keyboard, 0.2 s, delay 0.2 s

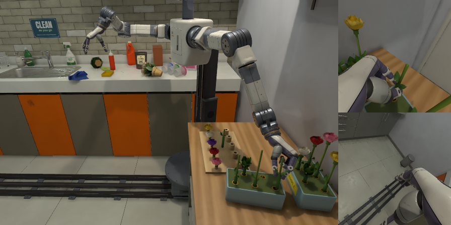R -446 230 1306, 0 100 0, -92 0 -39, 96, tips 15 -12 123, 21 106 124, 4 106 125, -13 107 122, -28 104 102. L 374 533 563, -38 72 -58, -83 0 55, 0, tips 16 -36 125, 16 -58 126, 7 -45 65, -10 -42 58, -21 -41 53. Camera 670, -1 45 89, 100 2 0

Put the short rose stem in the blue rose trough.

L> a1 f1 w2 j1 x1
